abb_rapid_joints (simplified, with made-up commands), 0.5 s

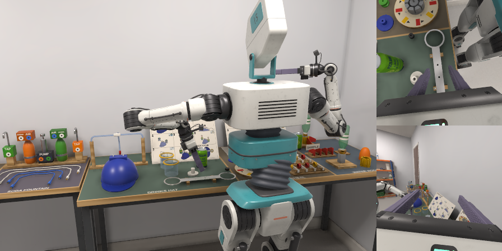R joints 27 46 42 133 -67 83 4, 350 -234 552, 58 81 -7, 81 -58 -7, 128. L joints 59 75 -83 130 -97 60 -42, 304 202 89, -3 -38 -93, -100 7 0, 60. Torso joints 386. Base. Camera -1085 631 693, 93 -25 -26, -26 -97 -1
T_ROB_R: MoveAbsJ [27.1,46.4,41.5,132.8,-67.3,82.8,4.1], v10, fine, tool0;
T_ROB_R: g_MoveTo 128.0;
T_ROB_L: MoveAbsJ [58.9,74.6,-83.3,130.2,-96.7,60.4,-41.7], v10, fine, tool0;
T_ROB_L: g_MoveTo 60.2;
Set_torso [385.7];
Set_base [0.0,0.0,0.0];

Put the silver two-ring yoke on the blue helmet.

T_ROB_R: MoveAbsJ [27.2,46.5,41.4,132.7,-67.3,82.7,4.2], v10, fine, tool0;
T_ROB_L: MoveAbsJ [57.3,69.5,-89.6,123.9,-101.7,54.7,-42.6], v150, fine, tool0;
Set_base [-0.1,0.0,0.0];
